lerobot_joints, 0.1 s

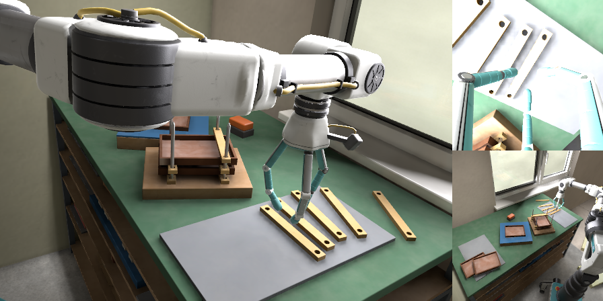R joints 92 109 -92 81 -89 85 7, 275 -721 867, 0 0 -100, -82 58 0, 39, tips 0 -26 200, 23 13 200, -23 13 199. Torso joints 299. Base. Camera -362 -807 1290, 84 31 -44, 38 -92 8
{"j1.pos": 92.2, "j2.pos": 109.4, "j3.pos": -92.4, "j4.pos": 81.4, "j5.pos": -89.1, "j6.pos": 85.4, "j7.pos": 7.3, "grip.pos": 23, "thumb_x.pos": 0.0, "thumb_y.pos": -26.4, "thumb_z.pos": 199.6, "index_x.pos": 22.5, "index_y.pos": 12.9, "index_z.pos": 199.6, "middle_x.pos": -22.7, "middle_y.pos": 12.7, "middle_z.pos": 199.1, "t1.pos": 299.0, "forward.pos": 0.0, "left.pos": 0.0, "turn_left.pos": 0.0}

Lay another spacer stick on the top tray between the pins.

{"j1.pos": 92.1, "j2.pos": 109.3, "j3.pos": -93.5, "j4.pos": 81.4, "j5.pos": -89.0, "j6.pos": 84.1, "j7.pos": 7.5, "grip.pos": 22, "thumb_x.pos": 0.0, "thumb_y.pos": -25.6, "thumb_z.pos": 199.6, "index_x.pos": 22.7, "index_y.pos": 12.9, "index_z.pos": 199.5, "middle_x.pos": -22.8, "middle_y.pos": 12.7, "middle_z.pos": 199.1, "t1.pos": 299.0, "forward.pos": 0.0, "left.pos": -0.1, "turn_left.pos": 0.0}
